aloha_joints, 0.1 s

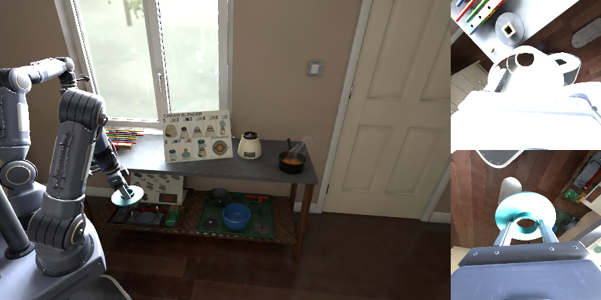R joints -34 31 10 123 -49 47 108, 342 -34 149, 23 -12 -97, 46 89 0, 55. L joints -3 18 -43 63 -3 91 137, 414 498 367, 0 0 -100, -9 -100 0, 80. Torso joints 431. Base. Camera -28 -897 811, 67 57 -48, 65 -76 0
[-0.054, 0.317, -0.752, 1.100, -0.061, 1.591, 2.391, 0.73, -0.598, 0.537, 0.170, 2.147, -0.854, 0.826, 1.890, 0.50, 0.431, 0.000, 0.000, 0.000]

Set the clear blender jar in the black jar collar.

[-0.054, 0.317, -0.752, 1.097, -0.060, 1.594, 2.391, 0.76, -0.598, 0.537, 0.170, 2.147, -0.854, 0.825, 1.890, 0.41, 0.431, -0.002, -0.003, 0.002]
